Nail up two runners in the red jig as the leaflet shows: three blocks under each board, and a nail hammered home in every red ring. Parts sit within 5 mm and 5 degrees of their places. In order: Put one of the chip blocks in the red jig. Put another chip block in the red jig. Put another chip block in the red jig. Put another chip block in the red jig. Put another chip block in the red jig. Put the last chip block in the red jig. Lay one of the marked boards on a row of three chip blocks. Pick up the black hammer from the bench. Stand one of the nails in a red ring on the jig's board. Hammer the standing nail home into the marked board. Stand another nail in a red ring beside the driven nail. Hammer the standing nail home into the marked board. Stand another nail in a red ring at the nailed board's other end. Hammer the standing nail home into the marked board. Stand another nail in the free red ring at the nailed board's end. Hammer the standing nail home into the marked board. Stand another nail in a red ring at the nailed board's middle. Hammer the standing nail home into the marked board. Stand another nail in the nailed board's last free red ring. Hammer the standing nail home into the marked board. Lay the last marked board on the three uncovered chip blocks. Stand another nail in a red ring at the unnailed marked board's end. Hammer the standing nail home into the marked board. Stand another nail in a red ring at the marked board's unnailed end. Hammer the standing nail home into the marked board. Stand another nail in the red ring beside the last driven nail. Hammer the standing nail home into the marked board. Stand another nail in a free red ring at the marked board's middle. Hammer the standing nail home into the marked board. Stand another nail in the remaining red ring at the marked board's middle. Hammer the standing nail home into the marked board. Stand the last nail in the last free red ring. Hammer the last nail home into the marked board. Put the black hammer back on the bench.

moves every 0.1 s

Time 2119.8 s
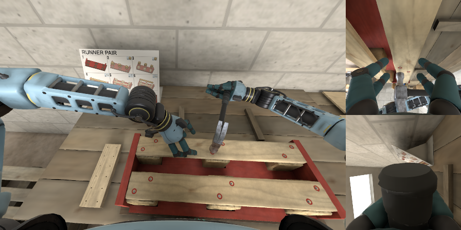C551 R543587365406500534498600495000t519525626i519535641m481515640r481489640e615564275 L514597301558582498503500600059t519538631i519463631m481462631r481538631e408535292 E500550

R514477501490505504500 L516499511
R521468502487506505500m500489498 L509499505501500500500
R525460502484508506500m500489498
R526456503483509506500m500489498
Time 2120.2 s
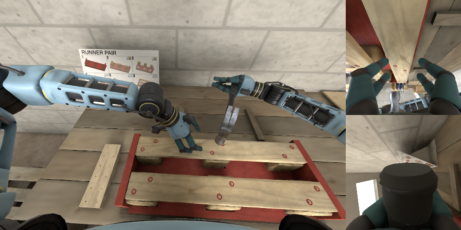C551 R549578366409499540493599486000t519524626i519534641m481513640r481489640e618560271 L518597304557582498504500600059t519538631i519463631m481462631r481538631e412535294 E500550

R527455503483509507500m500488497
R527458504485509507500m500487497
R519470502488506505500 L499499499
R509484500m500489497
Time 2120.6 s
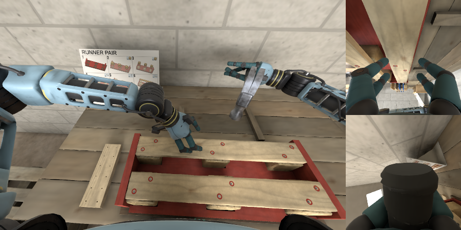C551 R559564368413499550484595474000t519524626i519534641m481509639r481489640e621555266 L518597304557582498503500600059t519538631i519463631m481462631r481538631e412535295 E500550

hold
Rm500491498
R498499499495500501500
Rm500492498
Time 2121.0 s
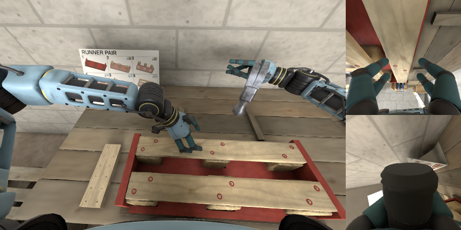C551 R560563369414499550484595473000t519524626i519534641m481510639r481489640e622555266 L518597304557582498503500600059t519538631i519463631m481462631r481538631e412535294 E500550

R499498498494500501500m500491498
hold
hold
R498498498495500501500
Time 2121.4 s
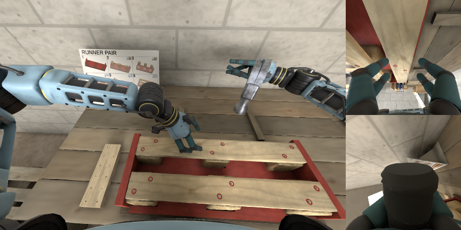C551 R560563369414500550483594472000t519524626i519534641m481511640r481489640e622555265 L518597304557582498503500600059t519538631i519463631m481462631r481538631e412535295 E500550

Rm500490498
Rm500490498
R499498499495500501500m500489497 B500501500
B499509500
B498523500
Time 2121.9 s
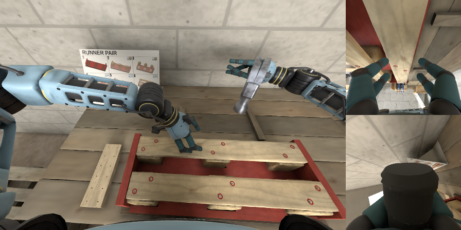C551 R559563369414500550483594471000t519524626i519534641m481509639r481489640e621554266 L517597304557582498503500600059t519538631i519463631m481462631r481538631e411535294 E500550

R495498498 B498539500
B497550500
Rm500492498 B497556500
B496556500
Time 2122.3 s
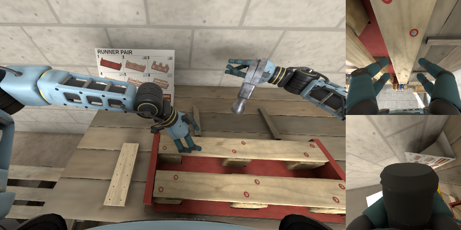C551 R559563369414500550484594471000t519524626i519534641m481508639r481489640e625554266 L518597304558582498503500600059t519538631i519463631m481462631r481538631e415535294 E500550

B497549500
Rm500493498 B498537500
B499521500
hold
